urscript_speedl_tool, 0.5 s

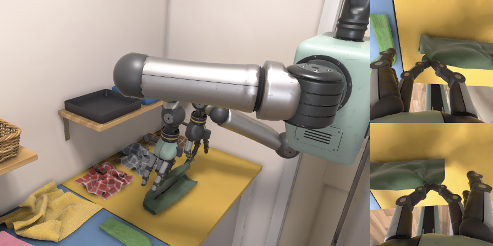R 74 605 1057, -7 100 5, 55 0 84, 0, tips 0 -10 146, 23 78 145, 0 6 148, -23 78 145. L -24 606 911, -8 100 5, 54 0 84, 0, tips 0 8 146, 23 -77 145, 0 -7 148, -23 -87 141. Base. Camera 1549, 3 41 91, 100 -8 0

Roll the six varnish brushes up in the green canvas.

speedl(in_tool([-0.077, -0.004, 0.060, 0.00, 0.00, 0.00]), a=5) # right
rq_move(255) # right
set_thumb([0.000, 0.000, 0.000]) # right
set_index([0.000, 0.000, 0.000]) # right
set_middle([0.000, 0.000, 0.000]) # right
set_ring([0.000, 0.000, 0.000]) # right
speedl(in_tool([-0.077, -0.005, 0.059, 0.00, 0.00, 0.00]), a=5) # left
rq_move(255) # left
set_thumb([0.000, 0.000, 0.000]) # left
set_index([0.000, 0.000, 0.000]) # left
set_middle([0.000, 0.000, 0.000]) # left
set_ring([0.000, 0.000, 0.000]) # left
set_base([0.000, 0.000, 0.000])
